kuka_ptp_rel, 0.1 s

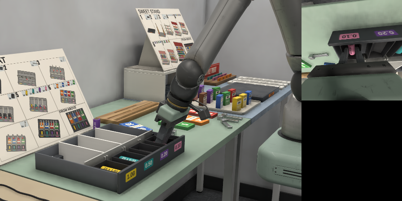R joints -58 23 -11 128 -39 19 83, 386 289 35, 37 0 -93, 0 100 0, 22. Torso joints 449. Base. Camera -153 1290 415, 49 -84 -22, -86 -50 2

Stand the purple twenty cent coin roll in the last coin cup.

PTP_REL {A1 0.59, A2 -0.91, A3 0.66, A4 -0.06, A5 0.63, A6 0.88, A7 -0.91}
